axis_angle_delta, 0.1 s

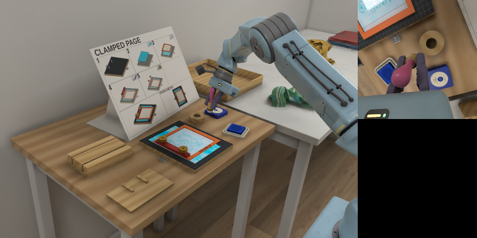R 658 -234 879, 12 48 -87, 98 -22 1, 19. Camera 44 682 1383, 56 -69 -46, -76 -65 5

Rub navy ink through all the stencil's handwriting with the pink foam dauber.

position: -4.9 -1.2 0.0; rotation: 0.07 0.23 0.97 2.1; gripper: 0.0
